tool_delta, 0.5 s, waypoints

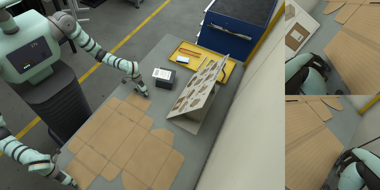R -351 952 172, -13 99 8, 82 15 -55, 29, tips 13 11 91, 13 68 90, 5 36 62. L -7 952 685, -13 99 8, -82 -15 55, 30, tips 13 -10 91, 13 -68 91, 5 -37 62. Base. Camera 1773, 0 81 58, 100 -1 0

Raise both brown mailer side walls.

R507500502501500500501t500500500i500501502m500500500 L510500500499499500501t500501500i500500501m500500501
